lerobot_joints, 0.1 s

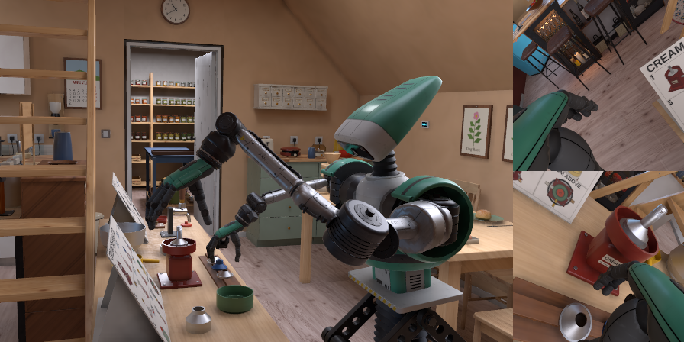R joints 98 115 -106 125 61 -44 31, 373 -471 82, 1 -1 -100, 98 -18 1, 68, tips 15 5 125, 24 88 126, 7 89 126, -10 40 66, -21 39 59. L joints 97 31 -57 85 58 -98 42, 604 135 362, 0 0 -100, -100 0 0, 96, tips 15 12 123, 21 -106 124, 4 -106 125, -13 -107 122, -28 -104 102. Torso joints 243. Base. Camera 731 1149 598, -27 -95 -12, -96 27 2
{"right_j1.pos": 98.0, "right_j2.pos": 115.5, "right_j3.pos": -106.2, "right_j4.pos": 125.4, "right_j5.pos": 61.1, "right_j6.pos": -43.7, "right_j7.pos": 31.2, "right_grip.pos": 71, "right_thumb_x.pos": 15.4, "right_thumb_y.pos": 5.2, "right_thumb_z.pos": 124.8, "right_index_x.pos": 24.2, "right_index_y.pos": 88.5, "right_index_z.pos": 125.8, "right_middle_x.pos": 6.7, "right_middle_y.pos": 88.9, "right_middle_z.pos": 125.8, "right_ring_x.pos": -9.9, "right_ring_y.pos": 39.8, "right_ring_z.pos": 66.1, "right_little_x.pos": -21.1, "right_little_y.pos": 39.1, "right_little_z.pos": 59.2, "left_j1.pos": 97.5, "left_j2.pos": 31.0, "left_j3.pos": -56.5, "left_j4.pos": 84.6, "left_j5.pos": 57.8, "left_j6.pos": -97.8, "left_j7.pos": 42.1, "left_grip.pos": 100, "left_thumb_x.pos": 15.1, "left_thumb_y.pos": 12.0, "left_thumb_z.pos": 123.1, "left_index_x.pos": 21.1, "left_index_y.pos": -105.7, "left_index_z.pos": 124.2, "left_middle_x.pos": 4.0, "left_middle_y.pos": -106.2, "left_middle_z.pos": 125.3, "left_ring_x.pos": -12.5, "left_ring_y.pos": -106.9, "left_ring_z.pos": 121.5, "left_little_x.pos": -28.1, "left_little_y.pos": -104.4, "left_little_z.pos": 102.2, "t1.pos": 242.8, "forward.pos": 0.0, "left.pos": 0.0, "turn_left.pos": 0.0}

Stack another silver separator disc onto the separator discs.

{"right_j1.pos": 97.5, "right_j2.pos": 115.1, "right_j3.pos": -107.3, "right_j4.pos": 124.9, "right_j5.pos": 60.0, "right_j6.pos": -42.3, "right_j7.pos": 31.9, "right_grip.pos": 72, "right_thumb_x.pos": 15.5, "right_thumb_y.pos": 4.7, "right_thumb_z.pos": 124.8, "right_index_x.pos": 24.2, "right_index_y.pos": 88.7, "right_index_z.pos": 125.8, "right_middle_x.pos": 6.6, "right_middle_y.pos": 89.0, "right_middle_z.pos": 125.8, "right_ring_x.pos": -10.0, "right_ring_y.pos": 40.6, "right_ring_z.pos": 65.7, "right_little_x.pos": -21.5, "right_little_y.pos": 39.9, "right_little_z.pos": 58.6, "left_j1.pos": 97.5, "left_j2.pos": 31.0, "left_j3.pos": -56.6, "left_j4.pos": 84.5, "left_j5.pos": 57.8, "left_j6.pos": -97.8, "left_j7.pos": 42.1, "left_grip.pos": 100, "left_thumb_x.pos": 15.1, "left_thumb_y.pos": 12.0, "left_thumb_z.pos": 123.1, "left_index_x.pos": 21.1, "left_index_y.pos": -105.7, "left_index_z.pos": 124.2, "left_middle_x.pos": 4.0, "left_middle_y.pos": -106.2, "left_middle_z.pos": 125.3, "left_ring_x.pos": -12.5, "left_ring_y.pos": -106.9, "left_ring_z.pos": 121.5, "left_little_x.pos": -28.1, "left_little_y.pos": -104.4, "left_little_z.pos": 102.2, "t1.pos": 242.8, "forward.pos": 0.0, "left.pos": -0.1, "turn_left.pos": 0.0}
